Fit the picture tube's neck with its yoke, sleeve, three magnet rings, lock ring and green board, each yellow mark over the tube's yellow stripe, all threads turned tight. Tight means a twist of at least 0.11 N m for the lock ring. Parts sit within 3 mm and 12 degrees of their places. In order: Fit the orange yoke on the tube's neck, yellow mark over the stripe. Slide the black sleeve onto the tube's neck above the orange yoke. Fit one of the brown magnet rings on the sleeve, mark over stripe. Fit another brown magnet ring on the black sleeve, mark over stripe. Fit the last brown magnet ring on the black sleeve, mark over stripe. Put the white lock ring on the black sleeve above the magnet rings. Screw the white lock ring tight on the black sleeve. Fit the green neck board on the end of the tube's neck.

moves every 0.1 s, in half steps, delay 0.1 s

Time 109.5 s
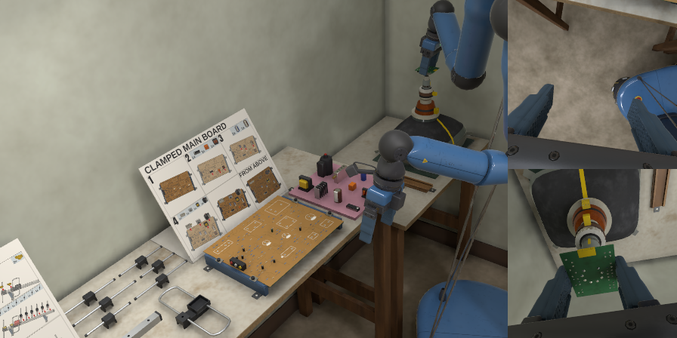C531 R636708744485598514433500426055e644679661 L546715523480598499564514576094e634682530

R500520500500502500500
R500520500
R500516500
R500516500
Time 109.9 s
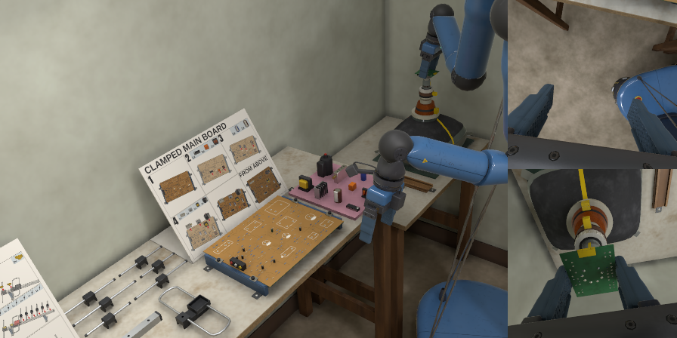C531 R636712744485598514432500426055e644680660 L546715523480598499564514576094e634682530

R502514500
R502508500
hold
hold
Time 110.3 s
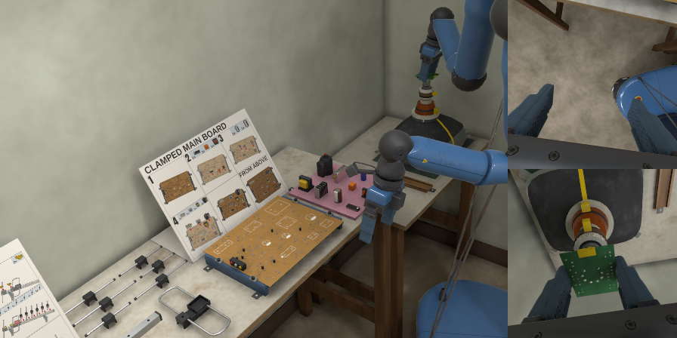C531 R636714744485598514432500426055e644680659 L546715523480598499564514576094e634682530

R500508500
R500514500
R500520500
R498528502
R498534502
